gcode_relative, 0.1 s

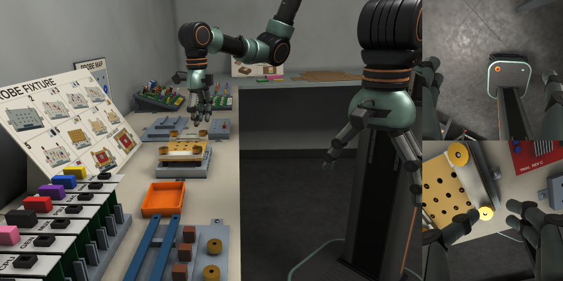R 466 -322 110, 0 0 -100, -86 -50 -1, 34, tips 0 -26 145, 12 25 147, -12 25 147. L 484 183 114, 0 0 -100, 0 -100 0, 126, tips 0 75 145, 12 -74 147, -12 -74 147. Base. Camera 941 367 348, -56 -75 -35, -79 61 -5

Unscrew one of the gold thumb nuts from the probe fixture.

T1 G91 G1 X1.4 Y5.3 Z-1.5 A0.0 B0.0 C-4.9 S33.9
